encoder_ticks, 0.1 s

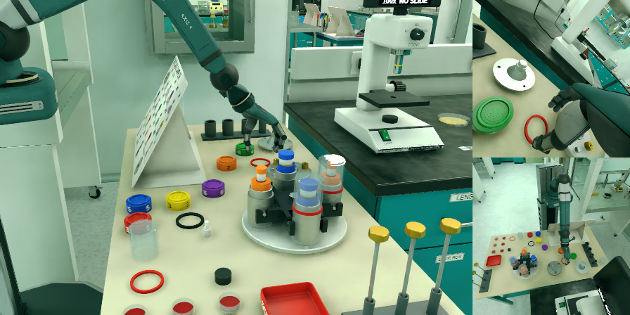R joints 20 54 93 -3 0, 659 -203 49, -2 1 -100, 94 -35 -2, 64, tips 15 7 125, 21 86 126, 4 86 125. Torso joints 643. Base. Camera 67 -1152 485, 43 81 -39, 88 -47 0
2277,2664,3102,2018,2053,64,15,7,125,21,86,126,4,86,125,643,0,0,2048

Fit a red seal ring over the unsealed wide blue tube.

2277,2664,3109,1999,2051,63,15,7,125,21,86,125,4,86,125,643,0,0,2048
